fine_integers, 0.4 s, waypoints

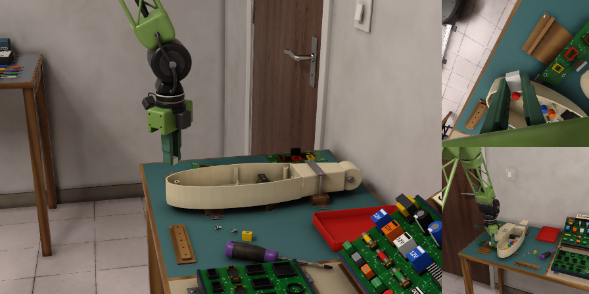R 717 24 885, 0 0 -100, 68 74 0, 18. Base. Camera 583 -1248 1414, 18 92 -36, 98 -19 0
71698,2386,88483,11374,29270,14,1837,0,0,0

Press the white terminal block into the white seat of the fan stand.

82210,-8026,89196,15183,27487,66,35,-7,-5,0
